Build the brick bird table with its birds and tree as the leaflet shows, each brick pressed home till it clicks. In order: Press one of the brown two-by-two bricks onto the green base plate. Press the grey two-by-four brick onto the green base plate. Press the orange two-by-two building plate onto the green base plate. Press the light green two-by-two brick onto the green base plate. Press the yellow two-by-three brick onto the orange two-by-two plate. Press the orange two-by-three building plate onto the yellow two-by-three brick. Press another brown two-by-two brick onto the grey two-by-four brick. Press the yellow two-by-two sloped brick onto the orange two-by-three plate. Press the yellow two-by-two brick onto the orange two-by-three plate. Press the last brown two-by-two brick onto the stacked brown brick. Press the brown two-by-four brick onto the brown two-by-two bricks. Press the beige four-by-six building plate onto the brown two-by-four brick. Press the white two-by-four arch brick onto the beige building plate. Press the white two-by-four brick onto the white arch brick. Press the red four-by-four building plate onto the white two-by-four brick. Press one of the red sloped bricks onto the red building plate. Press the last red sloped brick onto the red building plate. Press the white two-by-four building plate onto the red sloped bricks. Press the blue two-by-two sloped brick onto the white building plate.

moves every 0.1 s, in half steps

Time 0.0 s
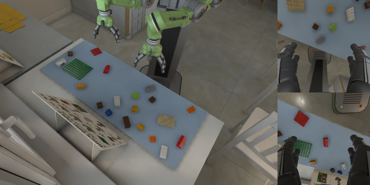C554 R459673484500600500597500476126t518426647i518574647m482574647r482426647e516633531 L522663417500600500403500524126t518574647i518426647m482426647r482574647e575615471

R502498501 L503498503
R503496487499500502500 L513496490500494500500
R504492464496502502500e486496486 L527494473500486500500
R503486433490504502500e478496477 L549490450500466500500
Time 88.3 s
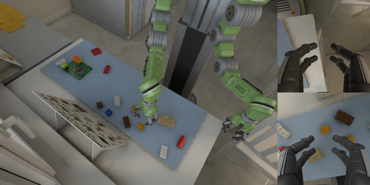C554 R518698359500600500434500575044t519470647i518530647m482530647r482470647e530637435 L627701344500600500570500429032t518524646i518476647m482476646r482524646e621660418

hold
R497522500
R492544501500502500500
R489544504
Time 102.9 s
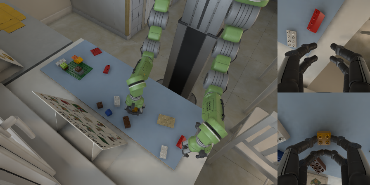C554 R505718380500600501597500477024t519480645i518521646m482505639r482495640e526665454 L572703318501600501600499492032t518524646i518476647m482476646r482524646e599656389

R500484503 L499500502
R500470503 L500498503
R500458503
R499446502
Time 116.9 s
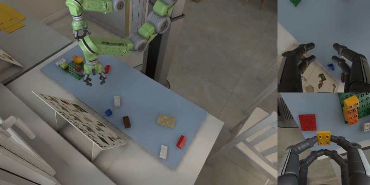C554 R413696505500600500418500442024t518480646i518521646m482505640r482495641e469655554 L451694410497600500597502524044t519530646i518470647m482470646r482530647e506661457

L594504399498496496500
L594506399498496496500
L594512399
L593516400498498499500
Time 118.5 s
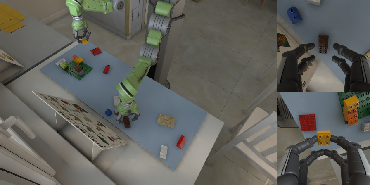C554 R414696505500600500418500442024t519480646i518521646m482505640r482495641e469655554 L495707363500600500596500528044t519530646i518470647m482470646r482530647e522659434

Ri498455473 L499498504
R499500504i498455473 L498498506
Ri498455473
Ri498455473
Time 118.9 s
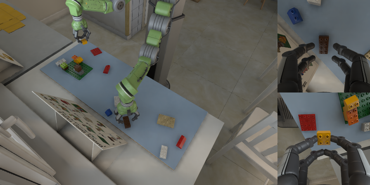C554 R413696505500600500418500442024t519480646i518521646m482505640r482495641e469655554 L494707363500600500596500528044t519530646i518470647m482470646r482530647e521659434

Ri498455473 Le500470500
Ri498455473 Le500470500
Ri498455473
Ri498455473
R495496491500496500500i498455473 L500512503
R483492470500490500500i498455473 L499538504500502500500
R466494444500476500500t500531484i498455473 L497550503
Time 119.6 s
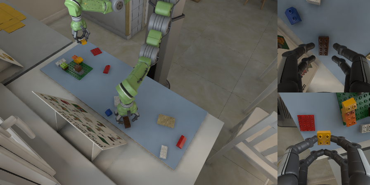C554 R412695502500600500420500440024t519480646i518521646m482505640r482495641e467654552 L494710363500600500596500527044t519530646i518470647m482470646r482530647e521660434

R451500415500460500500i498455473 L499544502
R450512410497454500500i498455473 L500530500t500495500i500505500m500505500r500494500
R457526423496462502500i498455473 L500518503t500490500i500511500m500511500r500489500
R472532449496474502500i498455473 L502506504t500489500i500512500m500511500r500488500
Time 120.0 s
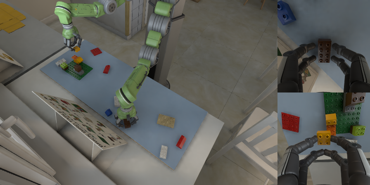C554 R402698484500600501440501420024t519480646i518521646m482505640r482495641e455651538 L494718363500600500596500527035t519525646i518474647m482474646r482526647e522661435

R485524474i498455473 Lt500489500i500512500m500511500r500489500
R495514491i498455473 Lt500491496i500515494m500515494r500484494
Ri498455473 Lt500479490i500532483m500532484r500468483
Ri498455473 L500494503t499470483i500544472m500543473r500457472
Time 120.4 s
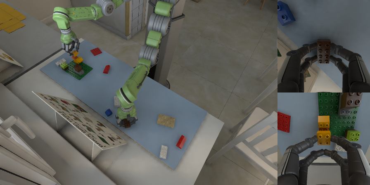C554 R400702480500600500444500417024t519480646i518521646m482505640r482495641e453652535 L494718363500600500596500527026t519521646i518479646m482479646r482521647e522662435

Ri498455473 L500488503i500542475m500541475r500457474
Ri498455473 L500476503t500471485i500541476r500458475
Ri498455473 L500464503
Ri499455473 L502464501
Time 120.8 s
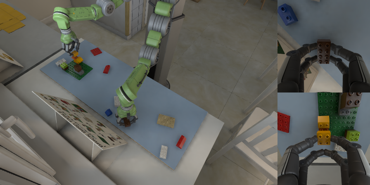C554 R400702480500600499445499417024t519480646i518521646m482505640r482495641e453652535 L494714363499600500596501527024t519520645i518479646m482480646r482520646e522661435

Ri499455473 L502480501
Ri499455473
Ri499455473
Ri499455473
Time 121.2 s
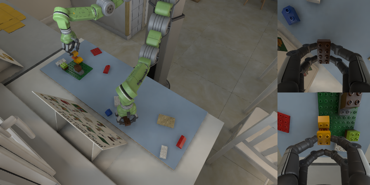C554 R400702480500600499444499417024t519480646i518521646m482505640r482495641e453652535 L494712363500600500596500527024t519520645i518479646m482480646r482520646e522660435

Ri499455473
Ri499455473
R500506503500498500500i499455473
R499518502501496498500i499455473
R499524502i499455473
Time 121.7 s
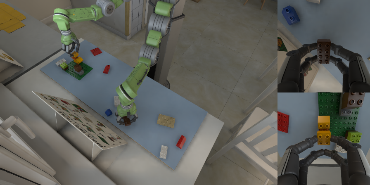C554 R400705480501600500446500416024t519480646i518521646m482505640r482495641e453653535 L494712363500600500596500527024t519520645i518479646m482480646r482520646e522660435

R502520501
R504512501
R504508501
R502506501
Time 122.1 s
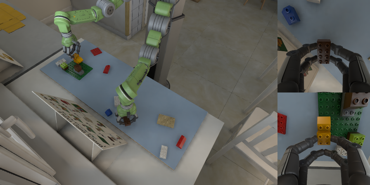C554 R400707480500600500446500416024t519480646i518521646m482505640r482495641e453654535 L494712363500600500596500527024t519520645i518479646m482480646r482520646e522660435

R502506501
R502504501
hold
R500502503
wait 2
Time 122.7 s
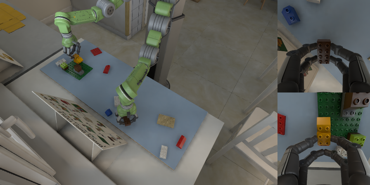C554 R400708480500600500446500416024t519480646i518521646m482505640r482495641e453654535 L494712363500600500596500527024t519520645i518479646m482480646r482520646e522660435

R500510503
R500516503
R502520504
R502520504
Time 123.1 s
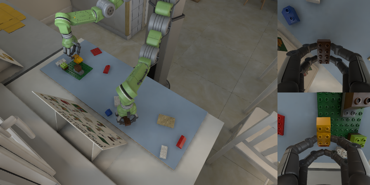C554 R400709480500600499446500416024t519480646i518521646m482505640r482495641e453655535 L494712363500600500596501527024t519520645i518479646m482480646r482520646e521660435

R502522504
Rt499532484i500456475
hold
hold
